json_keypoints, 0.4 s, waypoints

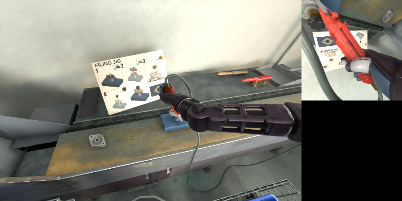R 522 102 264, 93 31 19, -14 78 -61, 0, tips 46 51 79, 22 44 97, 6 25 75, -6 23 78, -16 30 77. Base. Head 22 45. Camera 127 28 572, 66 26 -71, 37 -93 0
{"arm": {"points": [410.1, 64.1, 241.2, 523.1, 93.9, 270.2, 520.4, 109.4, 258.0], "thumb": [45.6, 51.4, 78.8], "index": [22.4, 44.0, 97.4], "middle": [5.8, 24.6, 75.5], "ring": [-6.3, 23.0, 77.8], "little": [-16.1, 30.4, 77.0]}, "base": [0.0, 0.0, 0.000], "head": [0.376, 0.787]}

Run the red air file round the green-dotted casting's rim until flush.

{"arm": {"points": [412.9, 64.4, 241.1, 524.8, 95.3, 273.0, 522.1, 110.9, 260.9], "thumb": [38.5, 64.6, 69.9], "index": [17.7, 35.2, 94.0], "middle": [4.9, 25.0, 71.6], "ring": [-6.3, 21.5, 74.2], "little": [-13.8, 27.3, 72.0]}, "base": [0.2, 0.0, 0.000], "head": [0.364, 0.786]}
